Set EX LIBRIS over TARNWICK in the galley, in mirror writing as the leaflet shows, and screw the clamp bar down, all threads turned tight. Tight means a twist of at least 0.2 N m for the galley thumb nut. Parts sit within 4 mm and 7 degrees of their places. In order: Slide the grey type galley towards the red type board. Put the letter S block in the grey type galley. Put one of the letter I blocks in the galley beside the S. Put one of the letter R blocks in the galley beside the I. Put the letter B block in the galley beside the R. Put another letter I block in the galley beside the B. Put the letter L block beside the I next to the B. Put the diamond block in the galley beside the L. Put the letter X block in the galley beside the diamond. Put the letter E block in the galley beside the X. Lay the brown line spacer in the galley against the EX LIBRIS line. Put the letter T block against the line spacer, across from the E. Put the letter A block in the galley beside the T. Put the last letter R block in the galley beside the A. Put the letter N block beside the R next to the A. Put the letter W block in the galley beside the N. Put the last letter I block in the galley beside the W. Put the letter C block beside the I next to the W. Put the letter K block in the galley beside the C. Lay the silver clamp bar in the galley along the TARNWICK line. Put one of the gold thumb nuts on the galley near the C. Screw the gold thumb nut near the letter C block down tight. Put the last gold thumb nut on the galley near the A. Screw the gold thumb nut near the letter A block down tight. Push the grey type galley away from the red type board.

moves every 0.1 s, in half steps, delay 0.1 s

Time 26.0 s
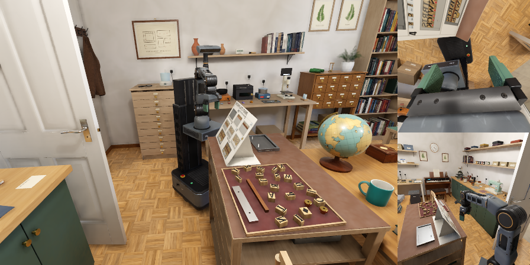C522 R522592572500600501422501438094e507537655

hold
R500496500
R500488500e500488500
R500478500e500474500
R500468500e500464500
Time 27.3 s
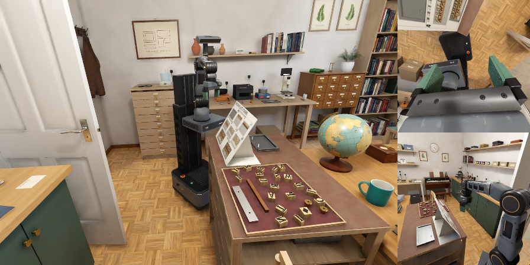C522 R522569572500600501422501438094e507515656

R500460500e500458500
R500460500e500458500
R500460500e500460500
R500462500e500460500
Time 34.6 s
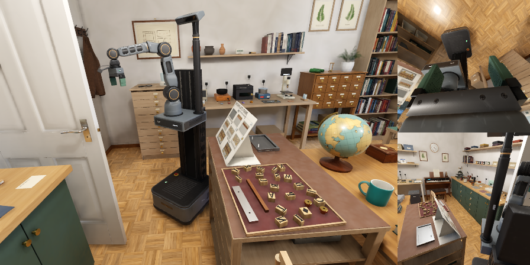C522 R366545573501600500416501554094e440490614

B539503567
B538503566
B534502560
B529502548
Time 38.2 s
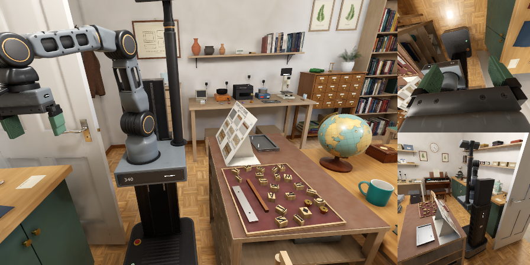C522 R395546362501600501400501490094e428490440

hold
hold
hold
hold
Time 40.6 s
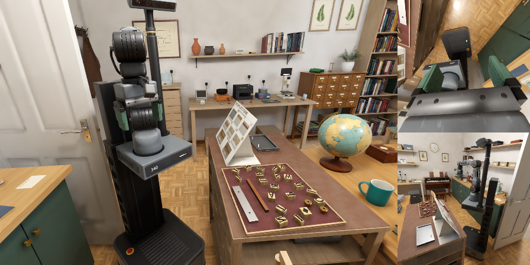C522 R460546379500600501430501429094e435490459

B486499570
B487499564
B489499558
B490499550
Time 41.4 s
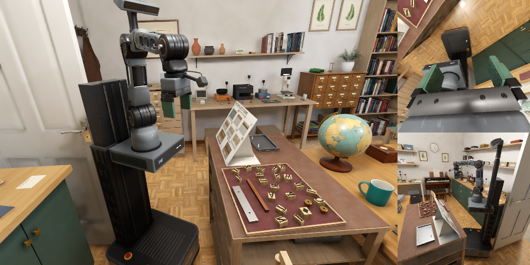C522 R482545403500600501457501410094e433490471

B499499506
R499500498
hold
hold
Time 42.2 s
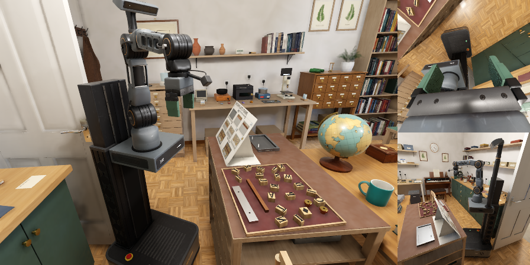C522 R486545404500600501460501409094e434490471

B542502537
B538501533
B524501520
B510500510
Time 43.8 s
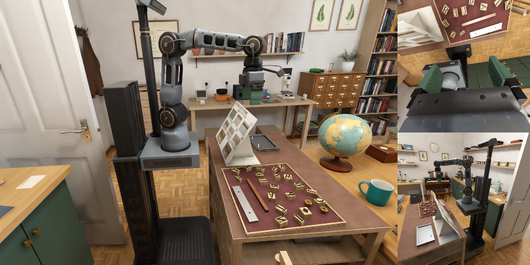C522 R550546434499600500504501400094e474490471

hold
hold
hold
hold
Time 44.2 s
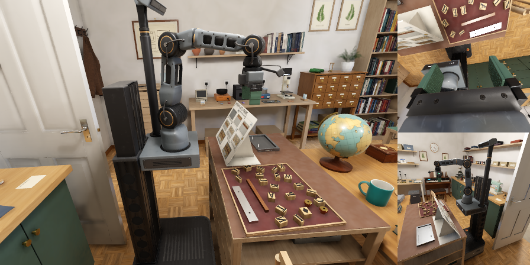C522 R549546433500600501504501400094e474490471

R511508504500500500460 B500500500
R522518513498500500460
R542532522498500498460
R560546533500500498460
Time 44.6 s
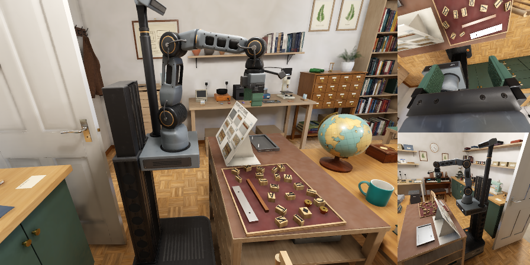C522 R554550436500600500504500400083e477491470

R577560540500500500460
R588568545500500500460
R589572549502498500465
R589572552
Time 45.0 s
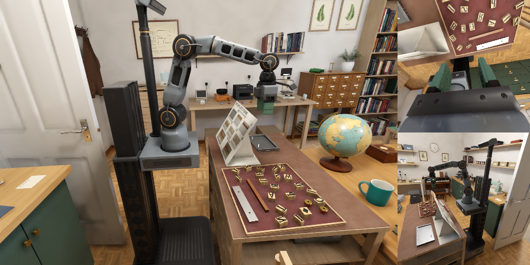C522 R572564445499600500504500400047e493495467

R588572555500500498500
R586572557
R583570560
R579572564
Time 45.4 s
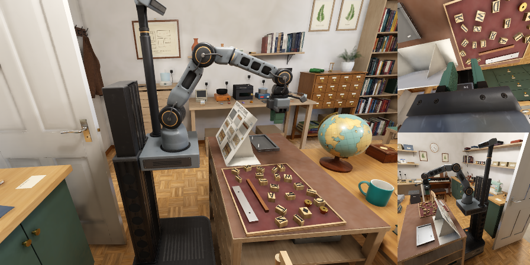C522 R591580458499600500504500400030e511504468

R574572571
R565570579502498498500
R552570587
R539572593
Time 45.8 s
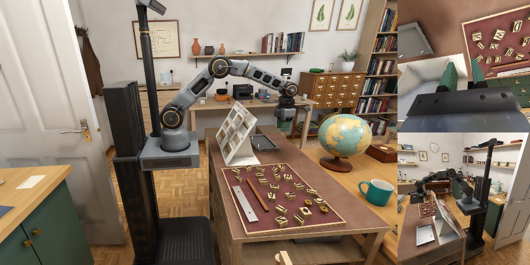C522 R605596475500600500505500400030e526517475

R524572597
R512572601
R497570598
R490568591
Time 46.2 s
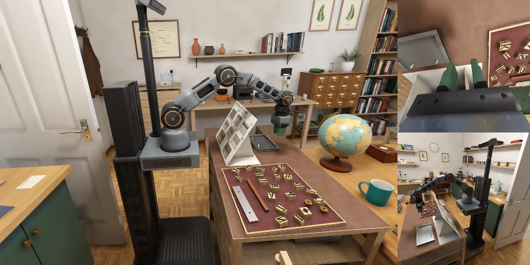C522 R609610495500600500505500400030e531525482

R486570575
R485570557
R490562536
R495550519
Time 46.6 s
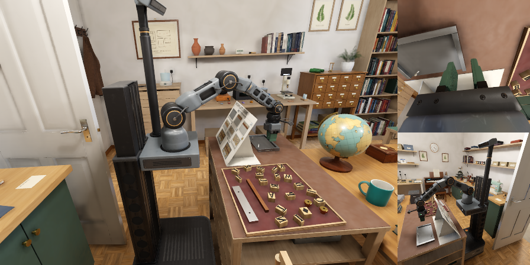C522 R605627510500600500505500400030e535534492

R497532509
R498516502
hold
hold
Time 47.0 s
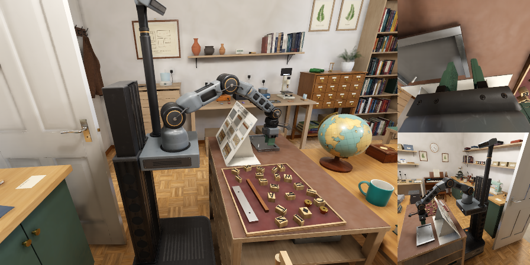C522 R605632511500600500505500400030e536536493

hold
R502510500
R502520500
R502528500
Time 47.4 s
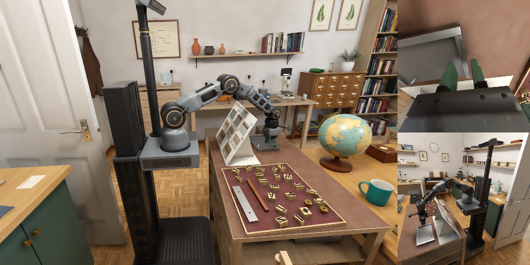C522 R605633511500600500505500400030e536537493

R500532500
R498532498
R500524500
R500516500
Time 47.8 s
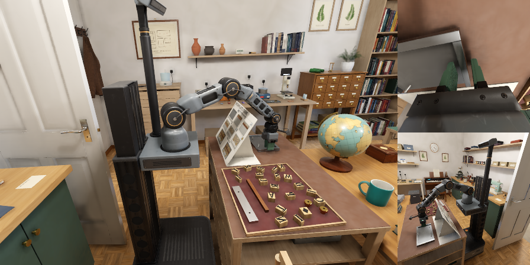C522 R605640511500600500505500400030e538542493

R500508500
R500504500
hold
hold
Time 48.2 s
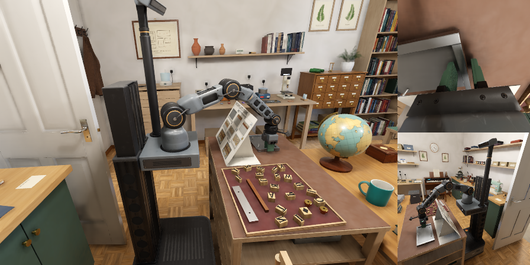C522 R605642511500600500505500400030e538543493

R500500500500500500476
hold
hold
hold
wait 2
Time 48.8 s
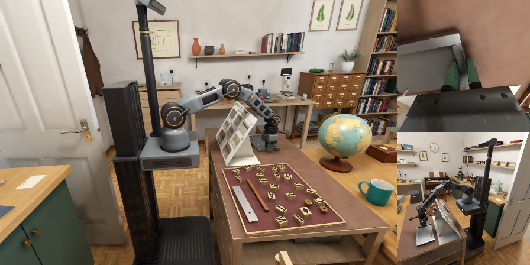C522 R605642511500600500505500400014e538543493

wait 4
R500500498
R499500496
R501500494500500500500
R500500490
R502500488
R503500483
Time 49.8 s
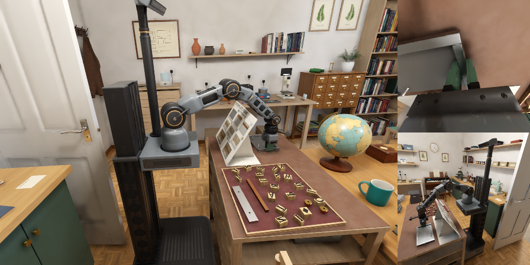C522 R605642511500600500506500400014e538543493

R505500479
R506500473
R505500469
R507500465498498500500
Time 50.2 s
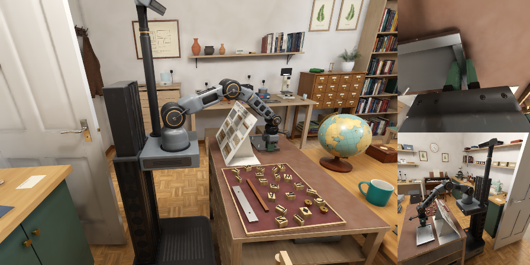C522 R606642510500600501506501400014e539543492

R508500460
R508500458
R507500456498500500500
R509500456500498500500
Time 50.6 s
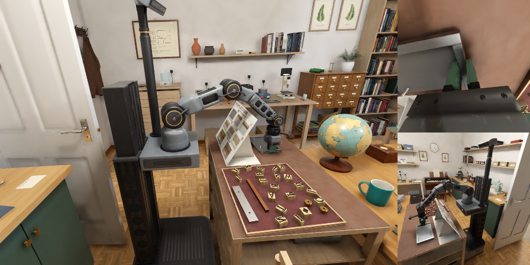C522 R607642505500600501508501400014e539543490

R510500448
R511500444498498498500
R511500442496496499500
R512500437498496500500
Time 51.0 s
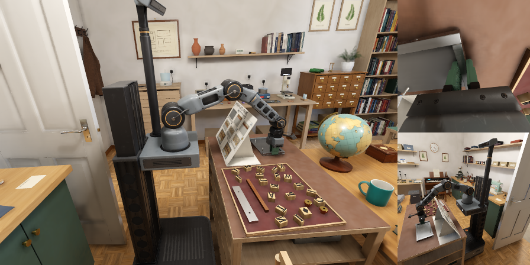C522 R609642497500600501510501401014e540543485

R513500439498496500500
R512500437
R512498435496498499500
R511498440
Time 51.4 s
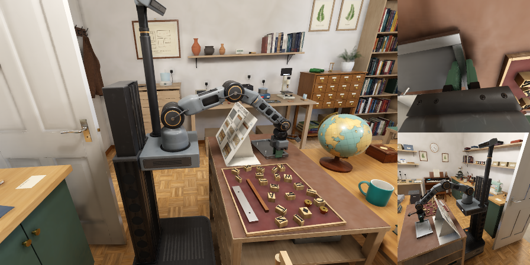C522 R611642488500600501513501401014e541544481

R510498448498498500500
R509498456
R507498465
R505498471498500500512
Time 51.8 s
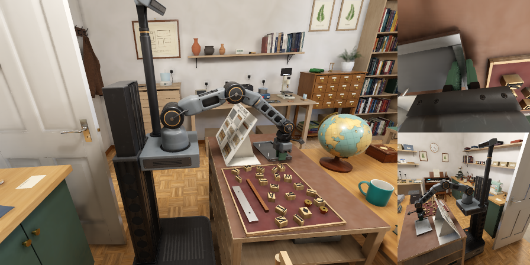C522 R612642482500600501514501401014e541545478

R505498479
hold
hold
hold
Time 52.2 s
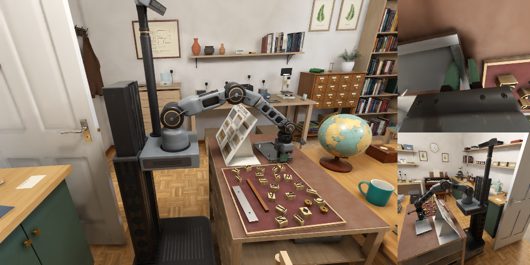C522 R612642479500600500514500401027e541545476

hold
R502498498
hold
hold
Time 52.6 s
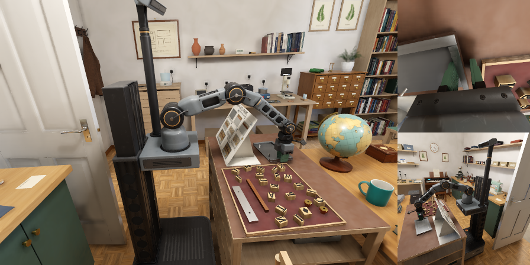C522 R612642480500600500514500401026e542545477

R500498500
R500498502
R498488502
R498476500500500500515
R495462493
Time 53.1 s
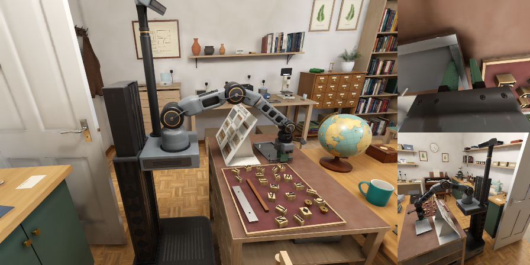C522 R612640480500600500514500401026e541543477

R489454482500504500500
R476464461500510500500
R462482441500512500500
R451494419500516500500
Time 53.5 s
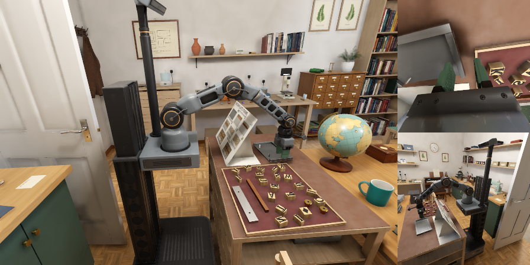C522 R608632474500600500510500400041e537533473

R442498406500520500500
R440500402500520500500
R440500402500520500500
R448500415500518502500
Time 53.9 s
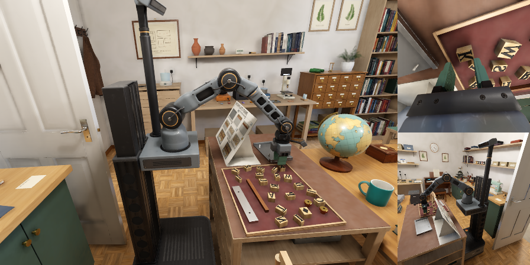C522 R597632456501600500497500400041e532527465

R456500430500514502500
R468500450498510500500
R478500467498506500500
R489504483
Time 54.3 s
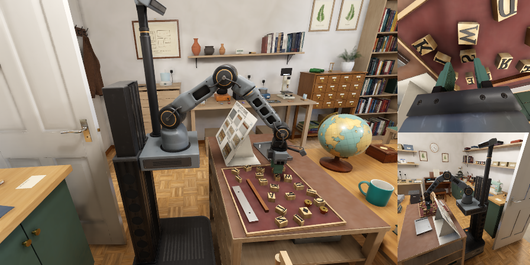C522 R587631440501600500486500401041e528523457

R497506494500502500500
hold
hold
hold
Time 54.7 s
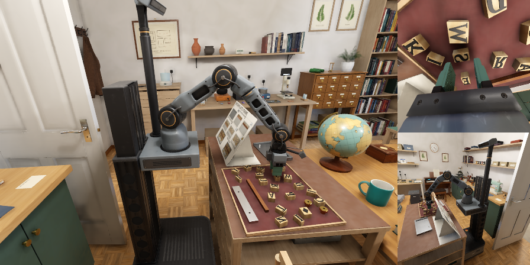C522 R586632438500600500484500401041e528523455

R503510504
R503520504
R502526502
R500524502
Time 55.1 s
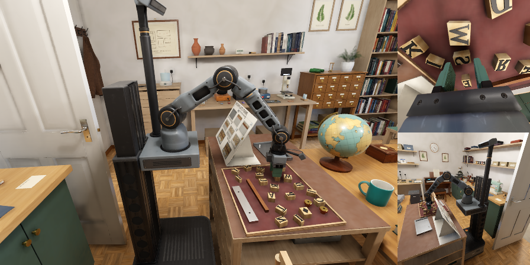C522 R586636438500600500484500401041e529525455

R498520502
R500512500
hold
hold
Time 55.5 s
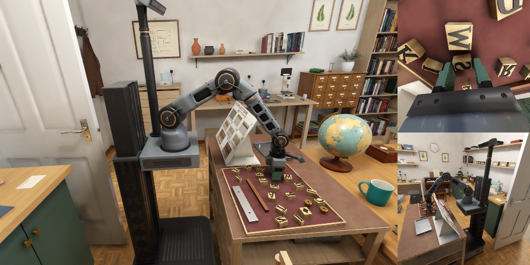C522 R586639438500600500484500401041e530527455

R500500500500502500486
hold
hold
hold
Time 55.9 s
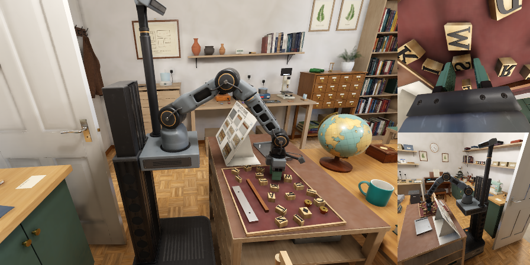C522 R586639438500600500483500401034e530527455

hold
hold
R500500500500500500493
R500500500500500500504
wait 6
R500486500
R500470502500498500500
R502454510500492500500
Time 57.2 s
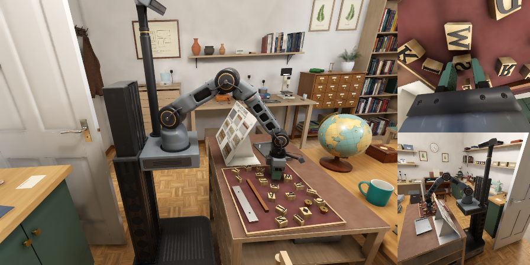C522 R586638438500600500483500401033e530526455

R506448523500486502500
R516460550500470502500
R525480577500452500500
R533492602500440500500
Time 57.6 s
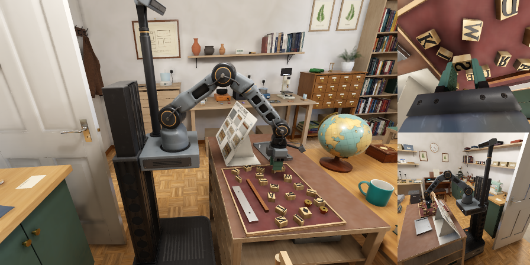C522 R588628444500600500496500400033e527521459

R537498616500430500500
R538500622500424500500
R538500622500424500500
R538500624500426500500
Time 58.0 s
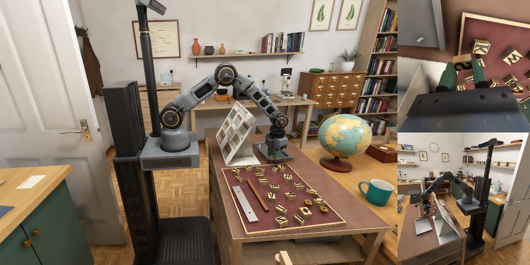C522 R596627469500600499547500412033e530523472

R538500624502426500500
R538500622502426500500
R537500620500426500500
R537500618500428500500
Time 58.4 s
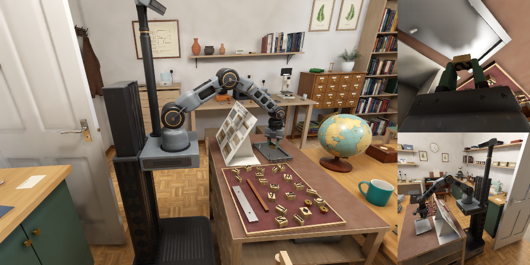C522 R604627496500600500588500452033e534530485

R534502610500434500500
R528502589502444500500
R521502566502458500500
R513506541502474498500
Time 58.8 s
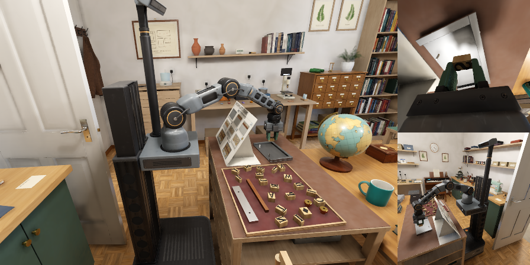C522 R611627520499600500600501501033e537543496

R507514521500488498500
R505514507500496500500
R502512502
R500506500
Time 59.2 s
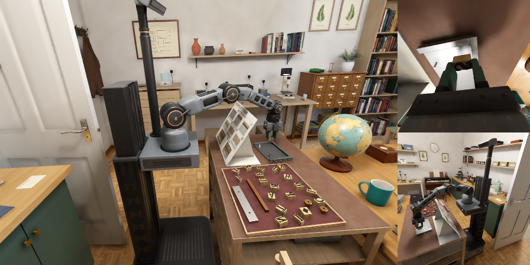C522 R613630526500600500599500514033e539550500

hold
hold
R496504501
R494510503500498500500
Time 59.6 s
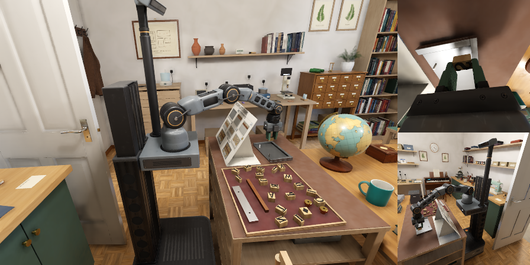C522 R613630526500600500599500514033e539550500

R496518503
R498526500
R500522500
R502516502
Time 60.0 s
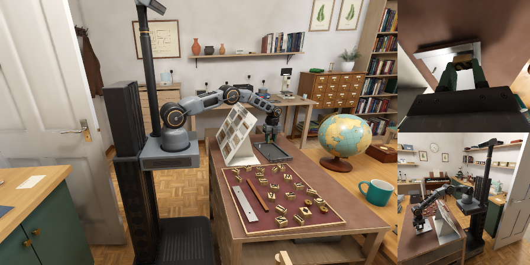C522 R612635527500600500599500515033e539551500

R505514507
R510514513
R508510511
R503506506
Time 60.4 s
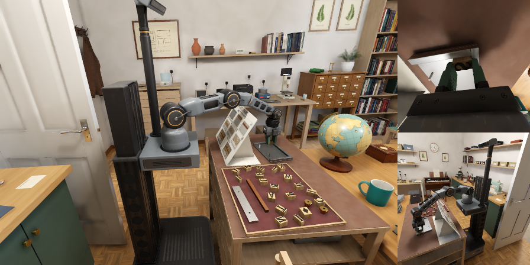C522 R614638528500600500599500515033e540557501

hold
R500504502502500500510
R500502502502500500504
hold
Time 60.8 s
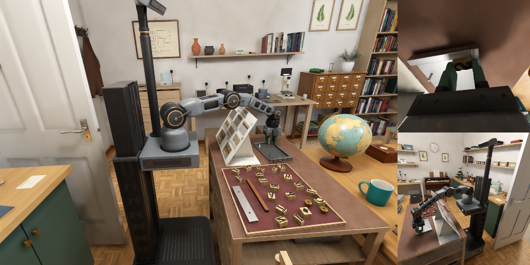C522 R614638528500600500599500515033e540557501

hold
hold
hold
R500500498
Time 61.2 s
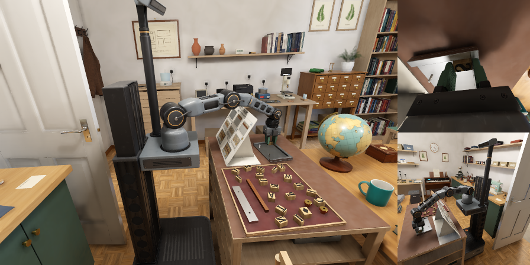C522 R614639529500600500599500515037e540558501

hold
hold
R500486498
R499474494500500500503
R497468484500504500500
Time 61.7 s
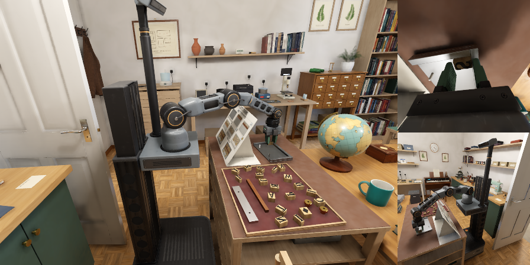C522 R614637528500600500599500515037e540556501

R496470472500508500500
R493482444500516500500
R489494417500524500500
R483500393500530500500
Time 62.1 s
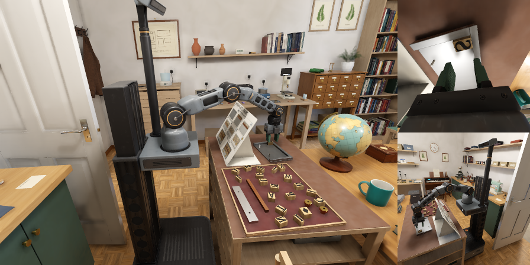C522 R612632516500600500600500503040e539544494

R475500382500534500500
R466500378500536500500
R458500379498536500500
R451500384498536502500
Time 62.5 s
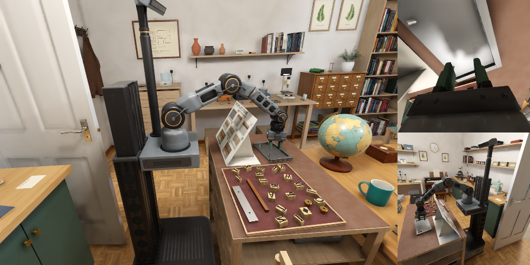C522 R606632492501600501598499479040e537535485

R443498388500536502500
R434500391500536500500
R427500398498536500500
R418500406498536500500
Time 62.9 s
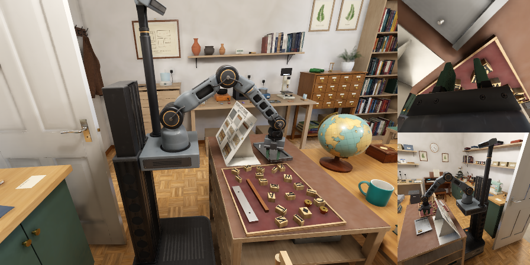C522 R593632468501600500588500453040e532525472

R409500411500536500500
R402500419500536502500
R396500430500538502500
R391500440500536500500
